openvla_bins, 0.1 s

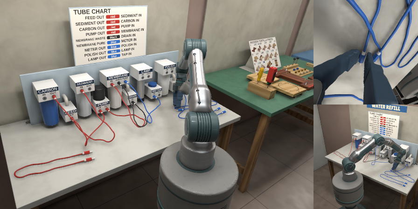R 140 8 1591, -10 99 14, 44 17 -88, 17. Base. Camera 796, 6 -87 -49

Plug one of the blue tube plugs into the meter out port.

128 130 129 128 128 128 49 128 128 128
